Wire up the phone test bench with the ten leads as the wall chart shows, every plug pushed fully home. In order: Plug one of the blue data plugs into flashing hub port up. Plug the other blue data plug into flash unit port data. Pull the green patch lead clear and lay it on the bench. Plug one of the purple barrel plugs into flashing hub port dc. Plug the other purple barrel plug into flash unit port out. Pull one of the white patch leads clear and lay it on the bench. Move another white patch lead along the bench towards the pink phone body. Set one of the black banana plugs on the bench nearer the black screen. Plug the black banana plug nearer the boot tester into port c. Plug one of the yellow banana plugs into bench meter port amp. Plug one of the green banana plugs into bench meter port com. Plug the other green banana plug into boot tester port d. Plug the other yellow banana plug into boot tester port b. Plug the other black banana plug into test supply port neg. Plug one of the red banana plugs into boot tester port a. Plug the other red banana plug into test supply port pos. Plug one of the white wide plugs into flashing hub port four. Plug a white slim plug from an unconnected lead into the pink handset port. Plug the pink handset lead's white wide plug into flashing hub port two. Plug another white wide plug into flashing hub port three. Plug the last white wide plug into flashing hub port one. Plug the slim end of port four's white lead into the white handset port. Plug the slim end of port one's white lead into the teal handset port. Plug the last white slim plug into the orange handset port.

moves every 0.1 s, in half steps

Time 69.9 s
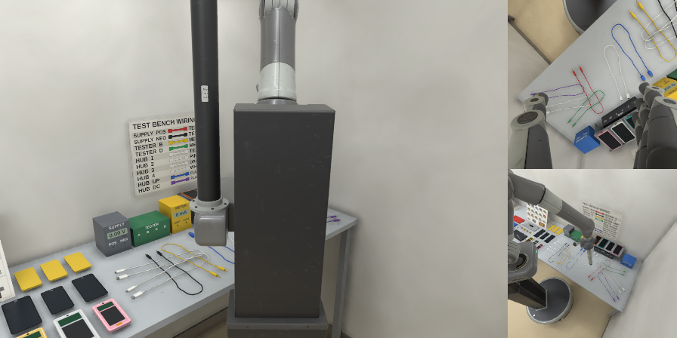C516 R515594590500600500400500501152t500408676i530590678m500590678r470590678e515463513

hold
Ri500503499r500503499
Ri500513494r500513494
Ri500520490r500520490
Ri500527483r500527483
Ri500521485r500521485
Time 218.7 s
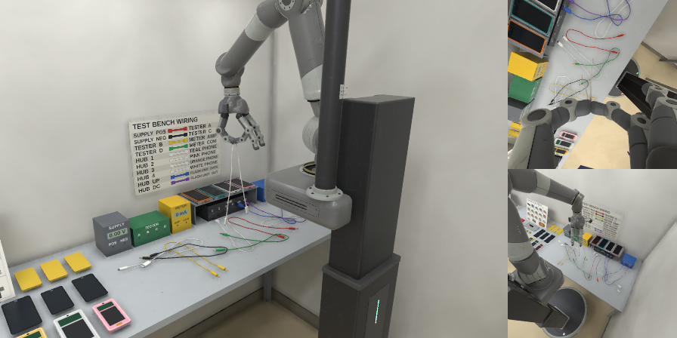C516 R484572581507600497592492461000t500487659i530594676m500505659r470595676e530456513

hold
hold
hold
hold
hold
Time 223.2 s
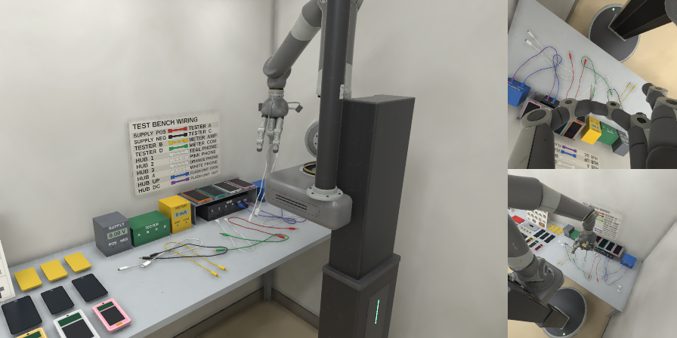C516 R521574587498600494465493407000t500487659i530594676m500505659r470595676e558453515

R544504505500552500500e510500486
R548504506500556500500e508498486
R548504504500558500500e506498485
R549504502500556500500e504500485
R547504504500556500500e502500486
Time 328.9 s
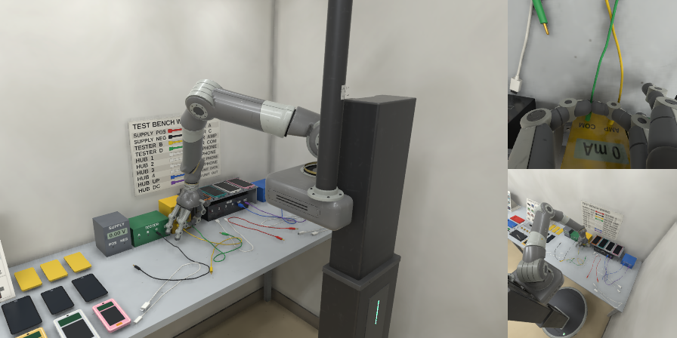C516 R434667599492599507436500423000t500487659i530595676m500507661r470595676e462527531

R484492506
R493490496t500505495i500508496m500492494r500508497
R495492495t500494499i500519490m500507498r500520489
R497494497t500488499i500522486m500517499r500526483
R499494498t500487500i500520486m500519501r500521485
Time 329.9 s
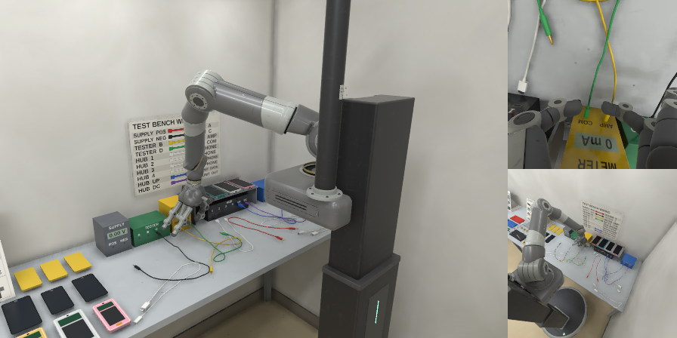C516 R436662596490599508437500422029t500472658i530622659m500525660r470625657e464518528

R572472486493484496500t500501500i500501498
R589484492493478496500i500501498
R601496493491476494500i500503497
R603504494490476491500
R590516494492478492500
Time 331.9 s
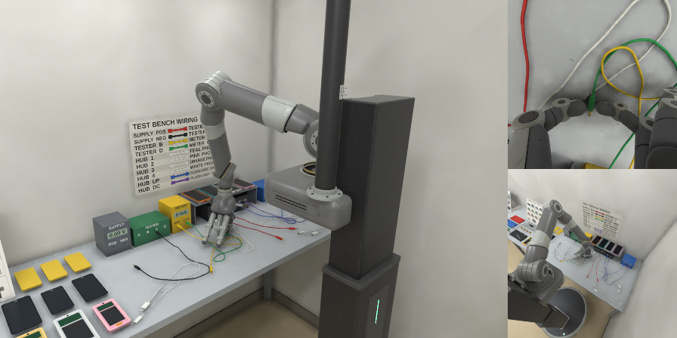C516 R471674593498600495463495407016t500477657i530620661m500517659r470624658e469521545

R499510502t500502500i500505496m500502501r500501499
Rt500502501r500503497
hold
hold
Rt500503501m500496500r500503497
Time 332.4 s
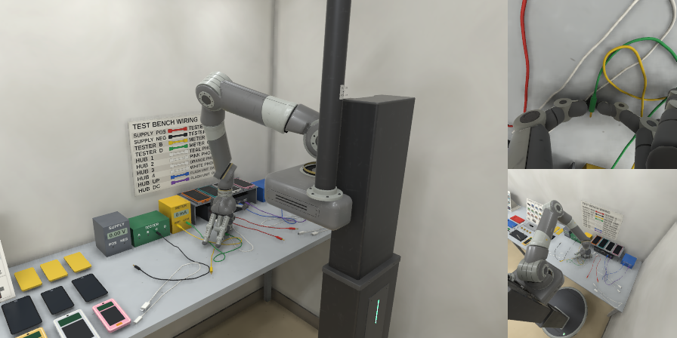C516 R471675594498600496463495407015t500480657i530625657m500518660r470622660e469521546

Rt500504501m500495500
Rt500499501m500495500r500503497
Rm500495500
Rm500495500
Rm500495500
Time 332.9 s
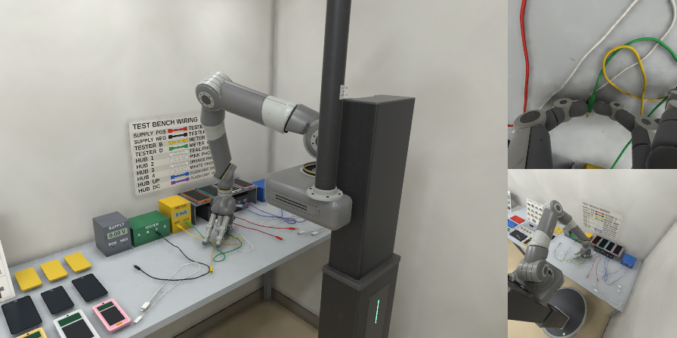C516 R471675594498600496463495407008t500480657i530625657m500511660r470621660e469521545

Rt500501500i500499501m500498499r500503497
Rt500504499i500496504m500496497r500501499
Rt500505499i500493506m500495497r500496503
Ri500491507r500493506
Ri500490508r500493505
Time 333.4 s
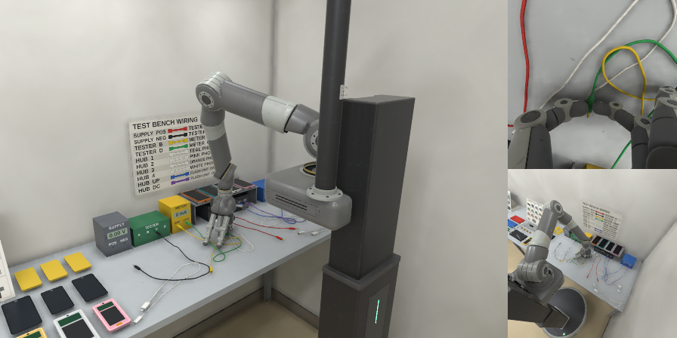C516 R471675594498600496463495407005t500481657i530614666m500510660r470614666e468521545

R497500497i500494505r500495503
R494496498i500497502r500496503
R487496501r500493504
R481496503t500504499i500497502m500494497
R478498505i500497502r500497502
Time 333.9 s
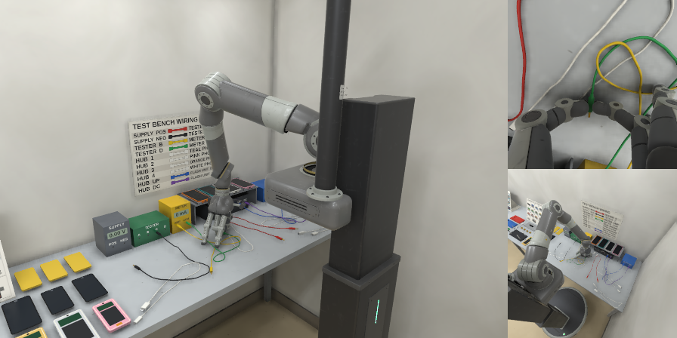C516 R468674594498600495463495407005t500482657i530609670m500510660r470606671e468522544

R476500504r500495503
R483504502
R487506503500500500500r500499501
Rt500502499i500504497m500497498r500503498
Rt500499500i500509494m500504499r500513491
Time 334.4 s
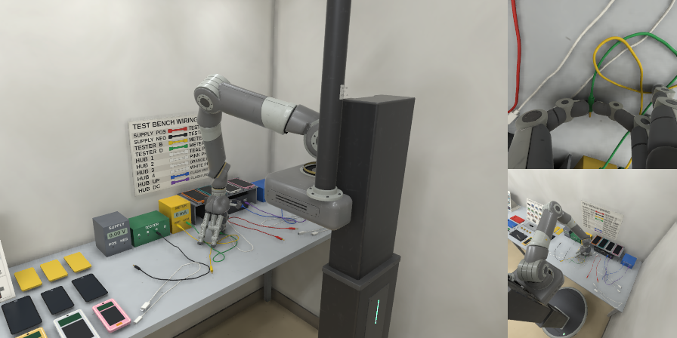C516 R464674595498600494464494407004t500482657i530609669m500510660r470606671e467523544

Rt500497500i500510493m500508500r500513490
Rt500496501i500510492m500509501r500514490
Ri500507494m500506501r500506495
Rm500502500r500505496
Ri500505496r500507494
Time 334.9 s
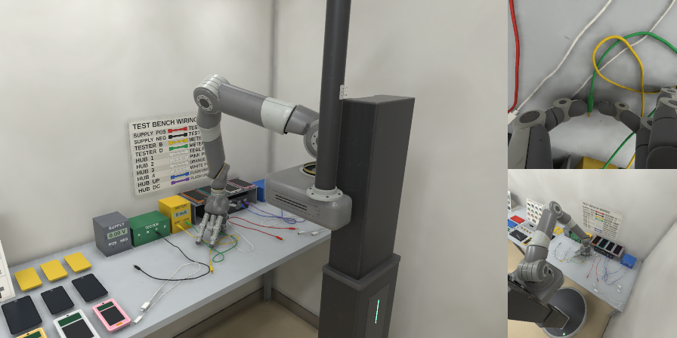C516 R464675595498600495464494407017t500479658i530618663m500519660r470619662e467524543

hold
Ri500505496r500503497
Ri500504496
R509498496
R519498490
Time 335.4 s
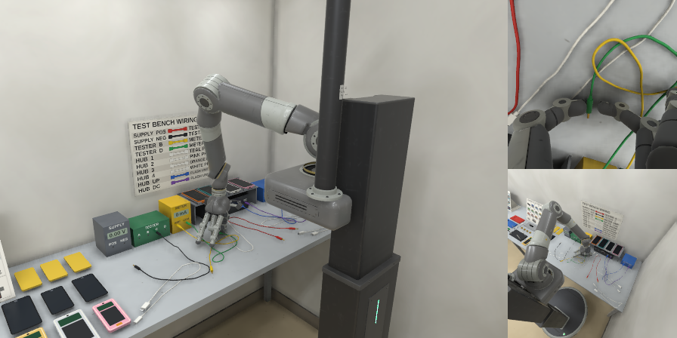C516 R465675594498600495464495407017t500478658i530623658m500519660r470624657e467523544

R521502489
R519504490
R514504493
hold
hold
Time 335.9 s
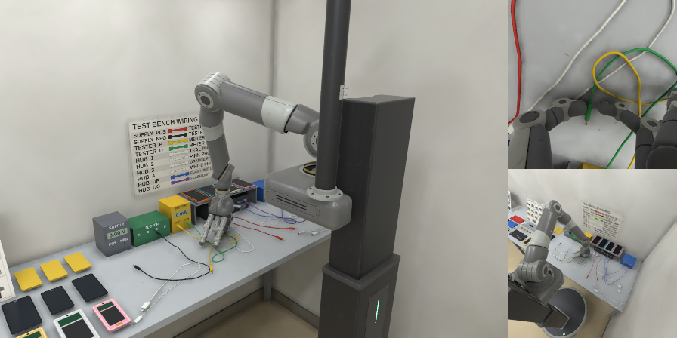C516 R469675592498600495464495407017t500479658i530624657m500519660r470625657e468522544

hold
R504502499
R508502500t500504500m500496500
Rt500505500m500495500
R504502499m500495500
Rt500504500m500495500
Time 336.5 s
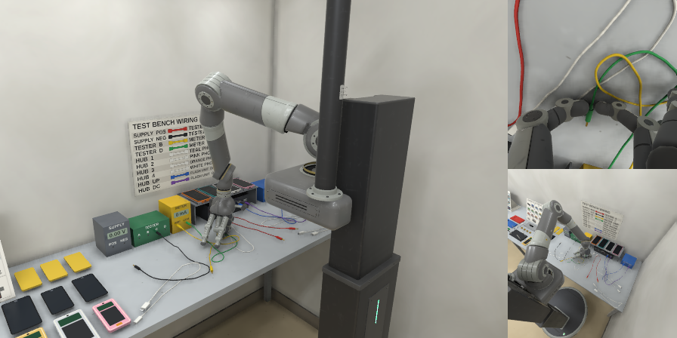C516 R470675593498600495464495407008t500483658i530624657m500514660r470625657e468521545

Rm500495500
Rt500504500m500495500
Rt500504500m500495500
Rt500500499m500499500
Rt500502499i500498502m500496498r500498502
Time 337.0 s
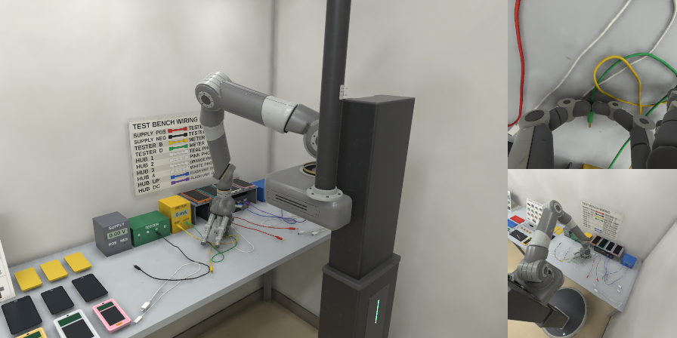C516 R470675593498600495464495407001t500485658i530624657m500509660r470625657e468521545

Rt500504498i500493506m500493496r500493506
Rt500505498i500493506m500492496r500493506
Rt500503499i500492506m500497498r500492506
Rt500503499i500492506m500496498r500492506
Rt500504499i500492506r500492506
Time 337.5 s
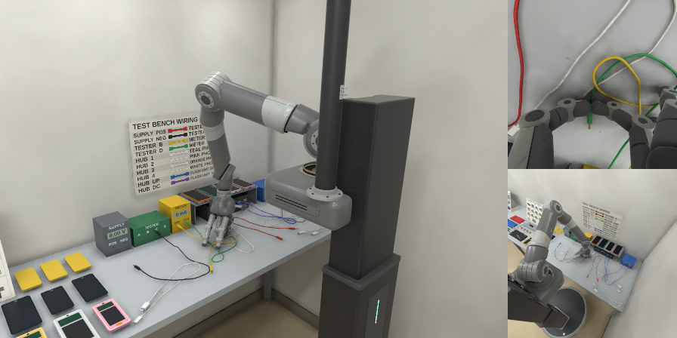C516 R470675592498600495464495407000t500486657i530613666m500507659r470614666e468522545

Rt500504498i500492505m500495497r500492505
Ri500492505m500496498r500492505
Rt500503499i500494503r500495503
R499496502t500504498i500494504m500495497r500494504
R501488502i500493504m500494497r500494504
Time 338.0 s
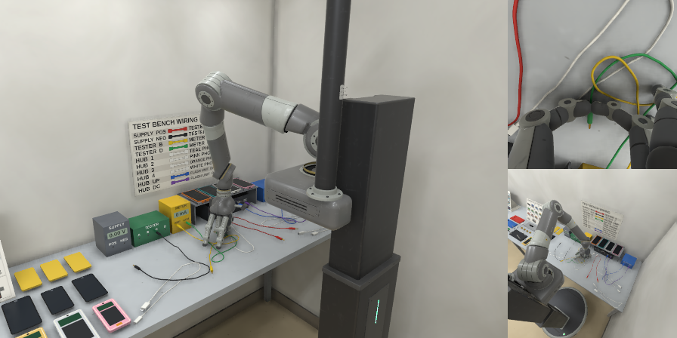C516 R470675592498600494464494407000t500486658i530607670m500507659r470608670e468521545

R501480502t500505498i500492504r500494503
R499472502i500494503r500496502
R498468501i500494503m500493496r500496502
R500468500r500495502
R500474500i500497502r500495502
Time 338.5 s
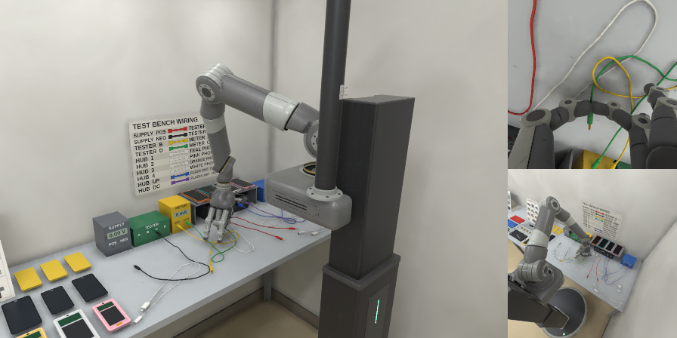C516 R470666592498600495464495407000t500487658i530597675m500507660r470598675e469515542

R500480500i500498501r500496502
hold
hold
R500500500
hold
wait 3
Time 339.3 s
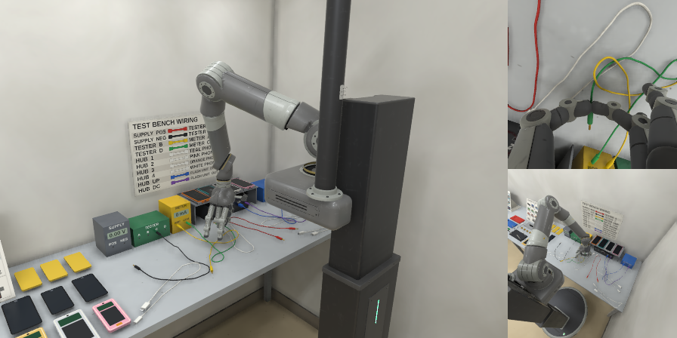C516 R470665592498600495464495407000t500487658i530595676m500507660r470595676e470513541

hold
hold
hold
hold
hold
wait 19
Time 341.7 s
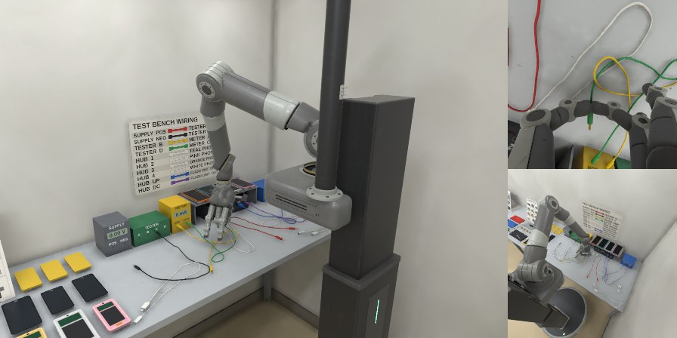C516 R470665592498600495464495407000t500487658i530595676m500507660r470595676e470513541

hold
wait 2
R510486503t500506497m500491495
R520470503500502500500t500508496m500488493
R534450505502506501500t500508495m500487492
R542432507502508501500
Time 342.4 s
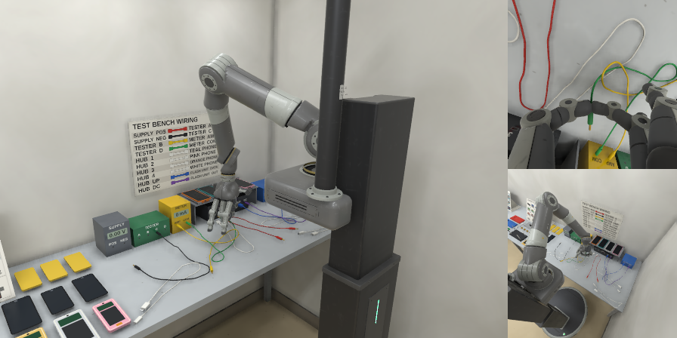C516 R475656593498600496461496408000t500487658i530595676m500507660r470595676e472507540

R539418500502510499500t500508495r500499500
R530414489502512499500
R502420469502510499500
R473432454502510499500
R449450441502512499500
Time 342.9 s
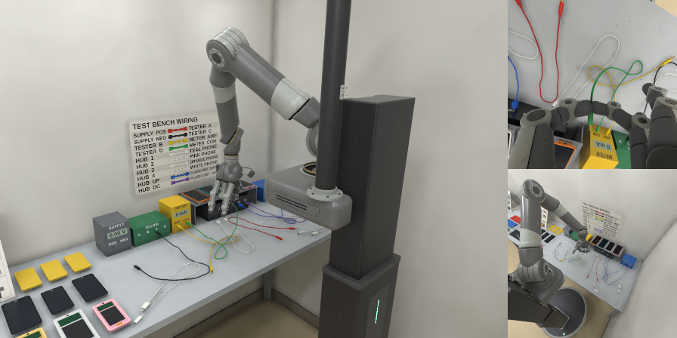C516 R478636588497600499453498412000t500487658i530595676m500507660r470594676e480490527

R436470436502512499500
R438502445502510499500
R446534461502508499500
R452570477502510499500
R455590484504512501500
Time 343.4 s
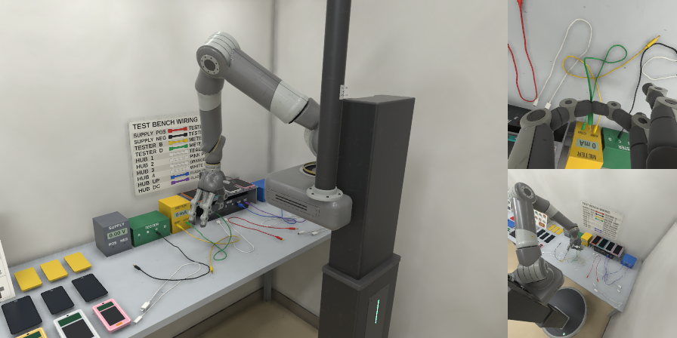C516 R461643575499600502442501418000t500487658i530595676m500507660r470594676e475494514

R448582486504510501500
R434562485502510501500
R414540482502510501500
R404524481504510501500
R407530484504512501500
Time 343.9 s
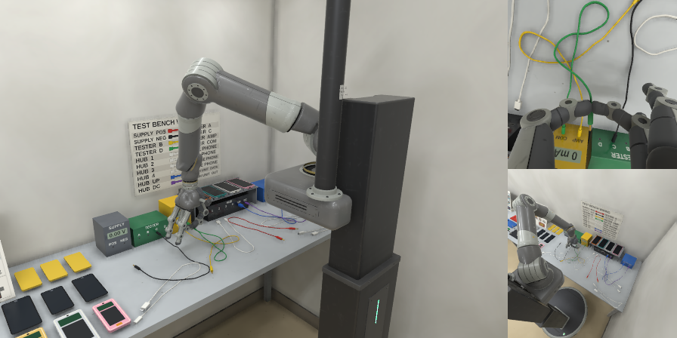C516 R438657570500600505434504425000t500487658i530595676m500507660r470594676e464511508

R417546493504510501500
R429550512502506501500
R439542530502504501500
R456528534
R474516528
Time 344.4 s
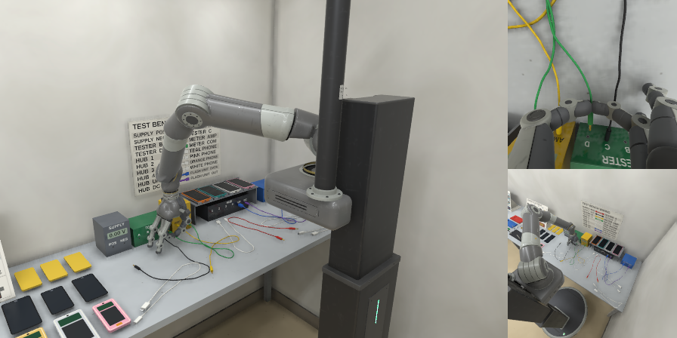C516 R422668575501600507431506428000t500487658i530595676m500507660r470594676e458530509

R488506515
R497502505
hold
hold
hold
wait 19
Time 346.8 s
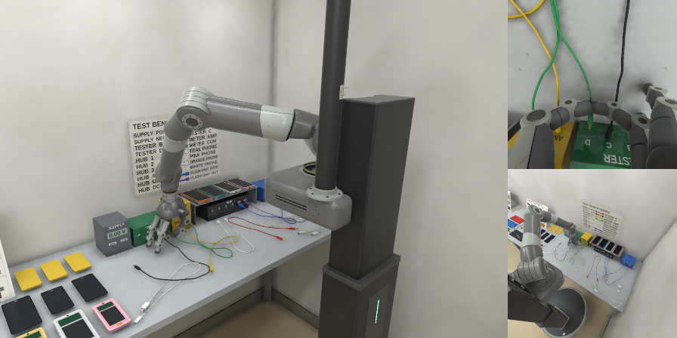C516 R421669576500600507431505428000t500487658i530595676m500507660r470594676e458531511

hold
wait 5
R496498507
R490498514t500509495m500486491
R490502514
R491504512
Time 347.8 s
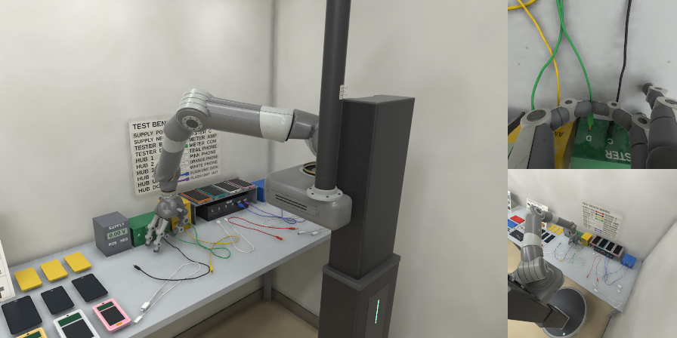C516 R419669579500600507431505428000t500488658i530595676m500507660r470594676e458533512

R494504509
R496504507
R497504505
R497504505
R495502505
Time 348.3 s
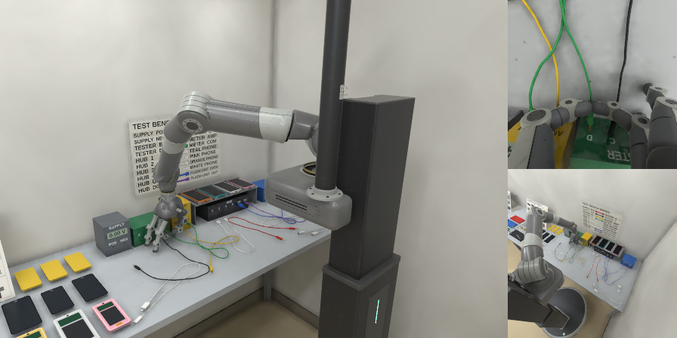C516 R418670580500600507431505428000t500488658i530595676m500507660r470594676e458535514

R495500505
R493494502
R491486502
R489482503
R489484503
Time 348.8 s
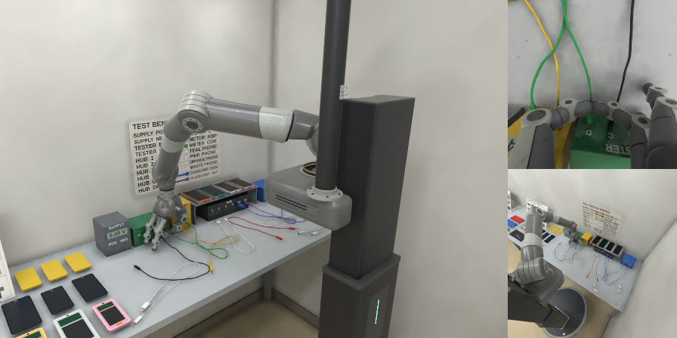C516 R417668580500600507431505428000t500487658i530595676m500507660r470594676e458534514

R491488502
hold
R498496501
hold
hold
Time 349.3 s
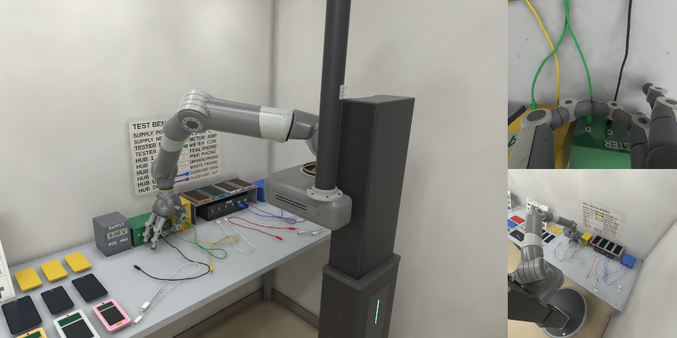C516 R416667580501600507431505428000t500487658i530595676m500507660r470594676e458533514

R495498505503494505500
R492498508506490508500
R487496511506488508500
R484496512506490508500
R481494516505494505500
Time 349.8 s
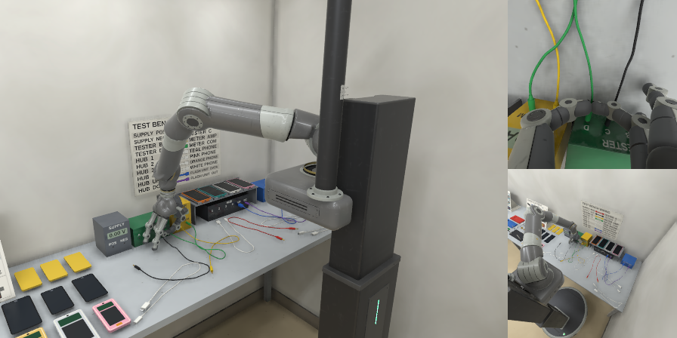C516 R416667581495599510436505423000t500487659i530595676m500507660r470594676e458532513

R477492519
R479494517
R475492518
hold
hold
R486492507m500485491
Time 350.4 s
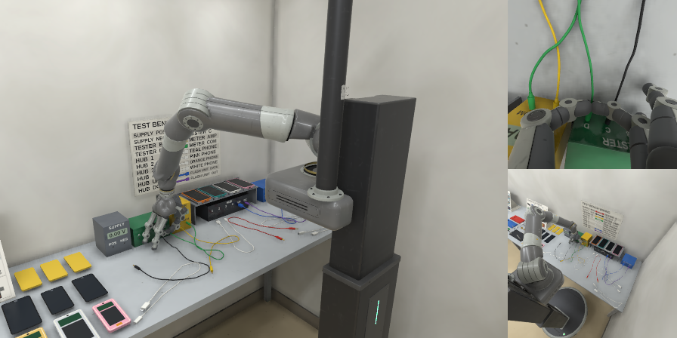C516 R415667582495599511437505423000t500487659i530595676m500507660r470594676e458533513

R495492497t500504495i500507496m500493494r500508496
R497492497t500494499i500518490m500507498r500517491
R497494497t500488500i500524485m500517500r500525485
R499494498t500487501i500516489m500518502r500517489
R503494497t500488501i500513490r500513489
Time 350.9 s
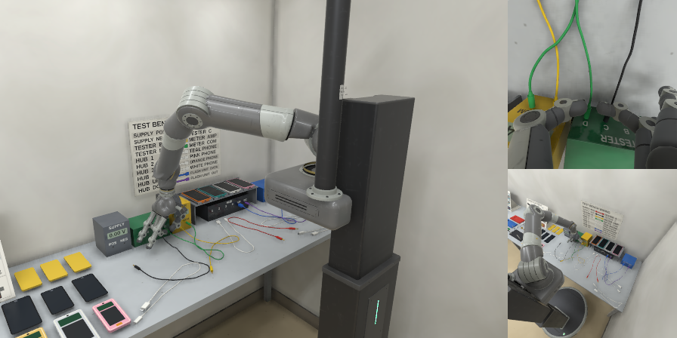C516 R414666581494599511437505423014t500480659i530615665m500517659r470615665e458531512

R509486488t500495499
R518476480500496500500t500499499m500501500
R531470469500478500500
R539470461498460499500
R542478457496446499500
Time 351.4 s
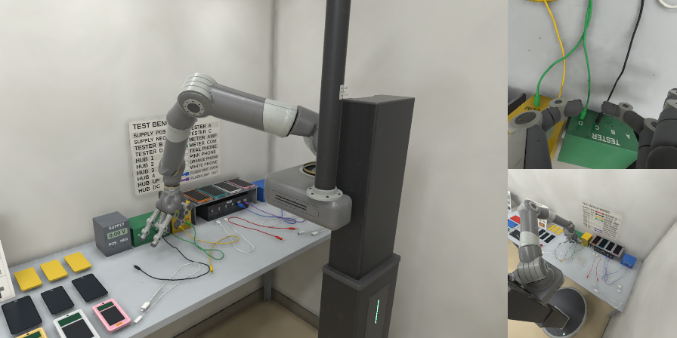C516 R420661575492599511447505415028t500473658i530625657m500525660r470624657e461520509

R544486460495436497500
R546492458495430497500
R546494456497428497500
R546496456497428495500
R546498456497428495500
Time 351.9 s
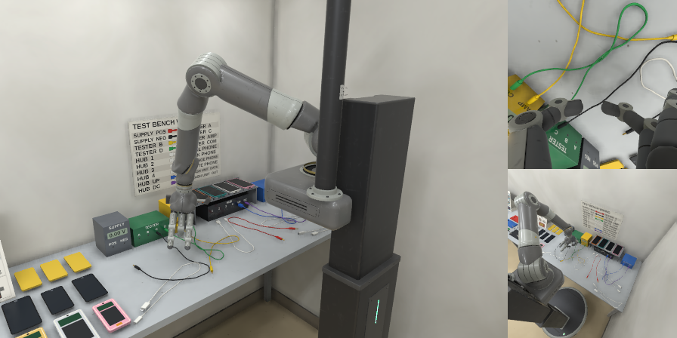C516 R432657563491600502508502400028t500473658i530625657m500525660r470624657e467506513

R545498456497426495500
R546498456498428493500
R547500454500428494500
R545502454500428494500
R545504456500428494500
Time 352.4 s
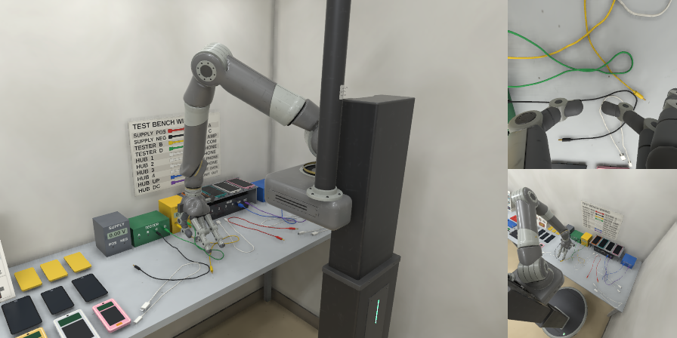C516 R446657549498600496576499435028t500473658i530625657m500525660r470624657e471500514

R545506456501428496500
R545510454501428496500
R545512456503428495500e506490502
R542516459503434497500e503494503
R536518464502444499500e499500502
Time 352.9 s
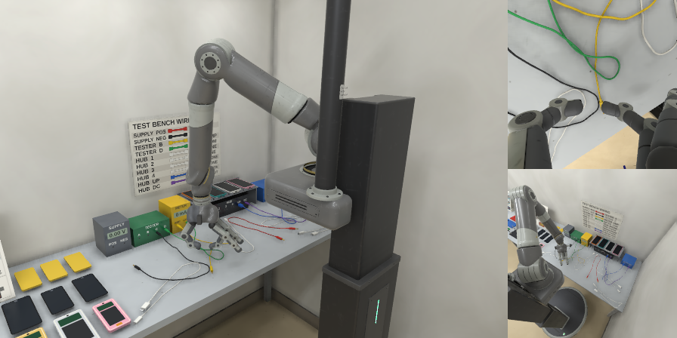C516 R459660537504600499600496499028t500473658i530625657m500525660r470624657e473497514

R531516469502460499500e498504506
R525514475501478498500e498504508
R514508487501492498500e498504506
R505502497e499502502
R500500500500500500500
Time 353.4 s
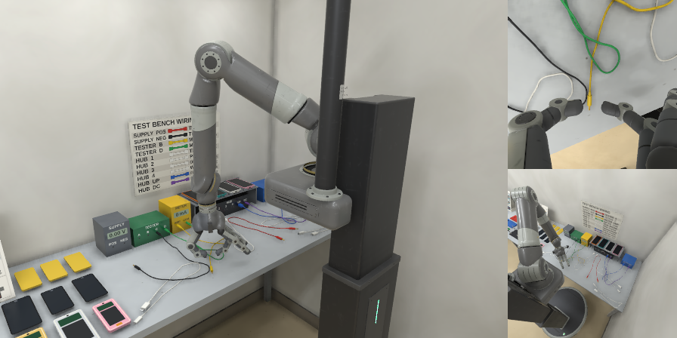C516 R464663531505600501598495520028t500473658i530625657m500525660r470624657e472497516

hold
hold
R502500492
R503500480
R504500478500494500500
R501500482500486500500
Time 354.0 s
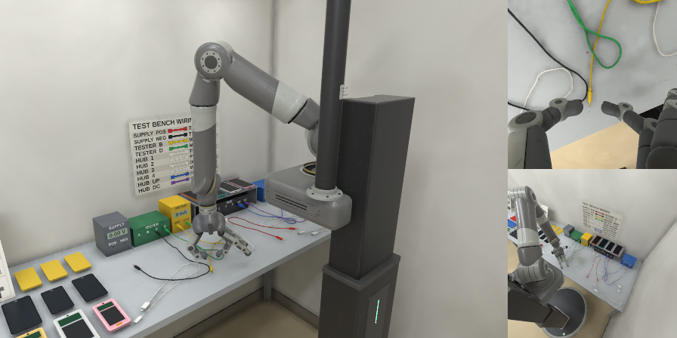C516 R464663529505600501598495520028t500473658i530625657m500525660r470624657e472497514

R500500484498486499500
R502500484498490499500
R503500490500494500500
hold
hold
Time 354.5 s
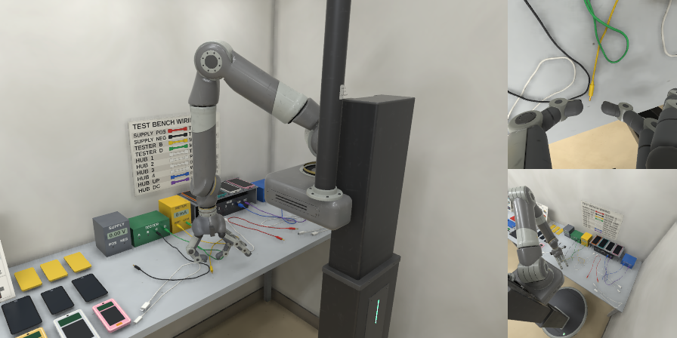C516 R465663525505600501595495530028t500473658i530625657m500525660r470624657e472497513

R499510502t500504500m500496500
R500522500t500506500m500495500
R500536500m500495500
R500542500t500504500m500496500
R502536501t500500499i500499501m500497498r500500501
